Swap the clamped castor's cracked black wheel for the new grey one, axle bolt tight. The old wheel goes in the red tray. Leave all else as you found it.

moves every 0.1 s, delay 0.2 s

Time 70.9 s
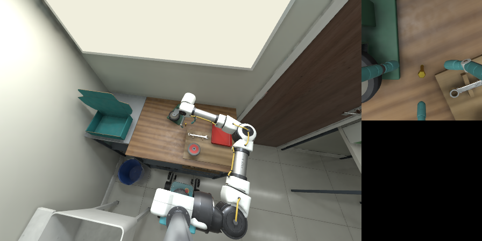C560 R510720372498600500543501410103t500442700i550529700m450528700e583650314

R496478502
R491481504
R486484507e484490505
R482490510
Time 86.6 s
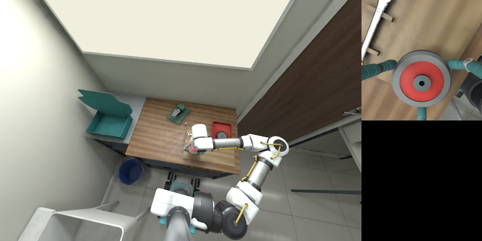C560 R523716318500600500479500402094t500447699i546527700m454527700e612644296

R456486545500484500500
R447495553500482500500
R444499557500481500500
R443499558501480500500
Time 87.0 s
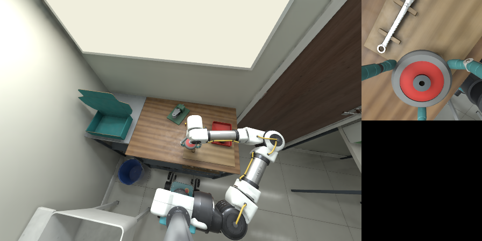C560 R513710329500600499493499400094t500447699i546527700m454527700e598641306

R443499558501479500500e436503528
R444499558502479500500e434503524
R445499557502480500500i478488497e431501520
R448499554502481500500
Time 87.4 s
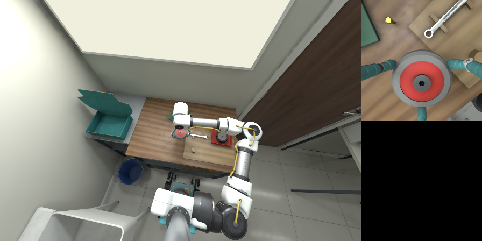C560 R495710348500600498516498401094t500447699i546527700m454527700e576642316

R453501549501483500500
R464510538501487501500
R476520528501491501500
R489529518
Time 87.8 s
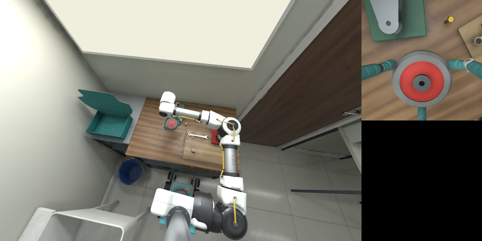C560 R478711366501600498537498407094t500447699i546527700m453527700e555644320

R498532512
R506525513502499500500
R511514516
R514504519e500501500
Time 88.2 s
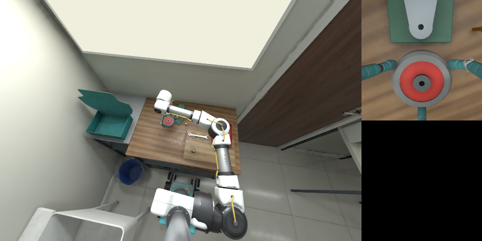C560 R475721374500600499543499410094t500447699i546527700m453527700e551650321

R514500519
R510499513
hold
hold
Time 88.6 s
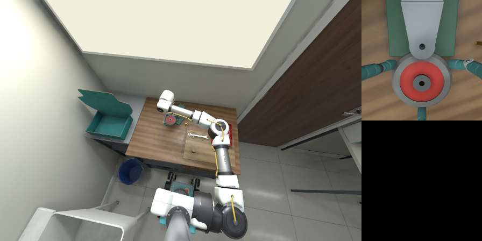C560 R479723380500600500543500410094t500447699i546527700m453527700e551650321

hold
R499498499
hold
R500498501
R502498503
R503498505
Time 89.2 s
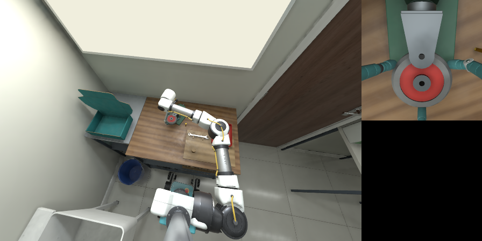C560 R480723381500600500543500410094t500447699i546527700m453527700e551650321

R504499506
R503499505
hold
R500498501
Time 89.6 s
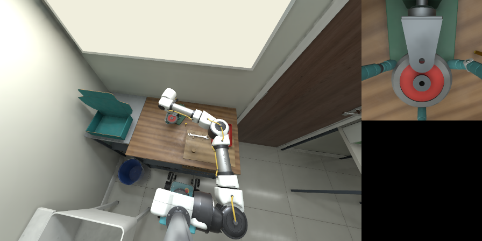C560 R481723383500600500543500410094t500447699i546527700m453527700e550651321

hold
R500497500
hold
R500498500
R500498501
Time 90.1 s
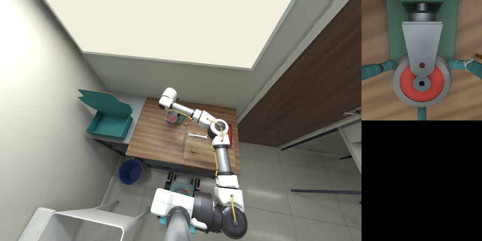C560 R482723383500600500543500410094t500447699i546527700m453527700e550651321

hold
R500498500
hold
hold
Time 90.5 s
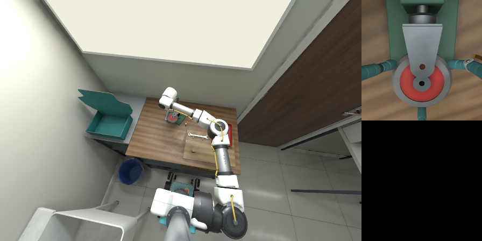C560 R482723384500600500543500410094t500447699i546527700m453527700e550651321

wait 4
R503498503
R506498507
R509498511
R509498512
R507498510
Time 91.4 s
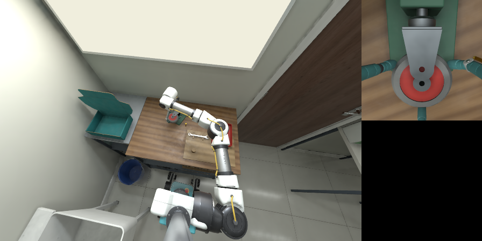C560 R483723386500600500543500410094t500447699i546527700m453527700e550651321

R505498508
R503498504
hold
hold
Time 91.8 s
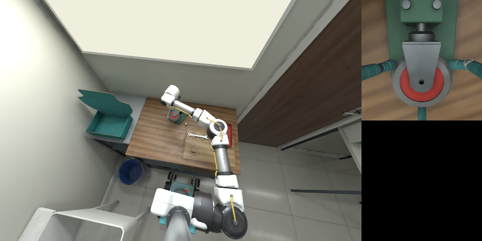C560 R486723389500600500543500410094t500447699i546527700m453527700e549651321

hold
hold
hold
R499498500
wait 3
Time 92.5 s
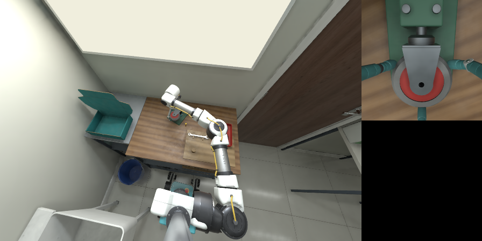C560 R486723390500600500543500410094t500447699i546527700m453527700e548651321

R499499498t500512499i483491498m517490498
Rt500504500i494497500m506496500
Rt500499500i501500500m499500500
Rt500499500i501501500m499501500
Rt500498500i501501500m499501500
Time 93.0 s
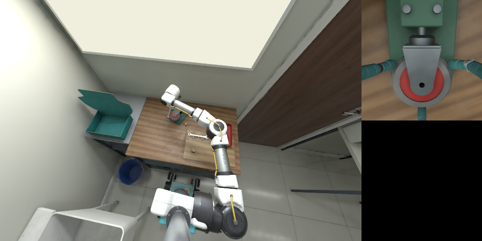C560 R486723390500600500543500410096t500446699i547528700m452528700e548651321

Rt500498500i502501500m498501500
Rt500494500i505502500m496502500
Rm496502500
hold
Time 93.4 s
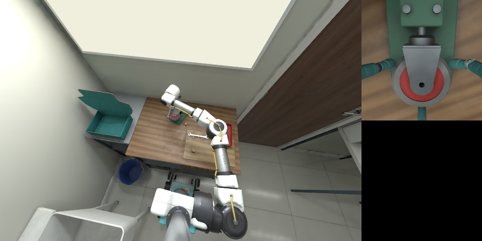C560 R486723390500600500543500410103t500442699i550529700m450530700e548651321

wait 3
R499495499
R499491499
R499487499
R500486499
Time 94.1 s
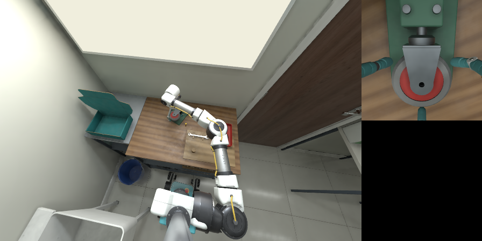C560 R486722390500600500543500410109t500439699i552530700m447531700e548651321

R500486499
R499487499t500504501i498499500m502499500
R499487499t500509501i493496500m507496500
R499488498t500512500i490494500m510494500e497492500
